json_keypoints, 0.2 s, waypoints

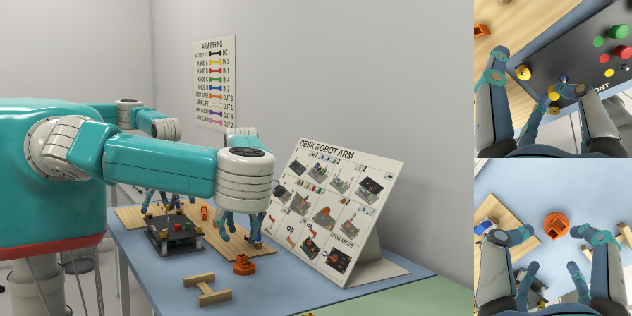R 405 -279 83, 0 0 -100, -100 3 0, 68, tips 0 -42 123, 39 0 123, 0 39 123, -39 0 123. L 364 26 82, 1 1 -100, 6 -100 -1, 9, tips 0 11 122, 76 0 122, 0 -11 122, -78 0 121. Base. Camera -148 -1096 450, 54 82 -19, 83 -55 -1
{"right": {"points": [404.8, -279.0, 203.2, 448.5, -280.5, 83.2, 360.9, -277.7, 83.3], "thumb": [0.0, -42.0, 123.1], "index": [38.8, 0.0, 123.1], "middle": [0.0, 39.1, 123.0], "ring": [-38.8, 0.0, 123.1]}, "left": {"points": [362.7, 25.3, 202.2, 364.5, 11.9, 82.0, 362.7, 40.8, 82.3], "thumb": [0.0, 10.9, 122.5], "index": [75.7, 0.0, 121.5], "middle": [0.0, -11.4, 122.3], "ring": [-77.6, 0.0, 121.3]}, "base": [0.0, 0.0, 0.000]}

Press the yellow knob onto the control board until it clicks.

{"right": {"points": [404.7, -279.0, 203.1, 451.0, -280.5, 83.0, 358.2, -277.6, 83.1], "thumb": [0.0, -43.5, 123.4], "index": [42.6, 0.0, 123.4], "middle": [0.0, 43.2, 123.2], "ring": [-42.6, 0.0, 123.4]}, "left": {"points": [337.0, -20.3, 208.8, 339.6, -30.0, 88.8, 336.0, -10.3, 88.8], "thumb": [0.0, -9.8, 108.4], "index": [75.3, 0.0, 121.7], "middle": [0.0, 16.9, 100.7], "ring": [-77.0, 0.0, 121.7]}}
